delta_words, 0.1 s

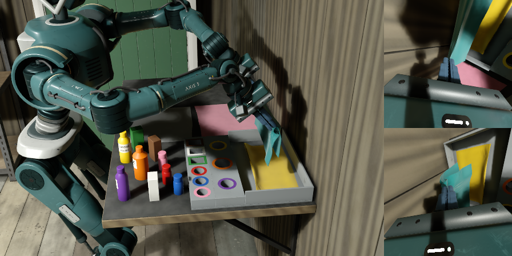R 194 596 1044, 62 79 6, -78 62 -6, 2. L 183 595 1233, 62 78 6, -78 62 -7, 3. Base. Camera 1608, -2 50 87, 100 3 0

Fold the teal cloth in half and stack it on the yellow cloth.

R away 1 tipaway 0 open 2 L away 1 tipaway 0 open 3 B501485491
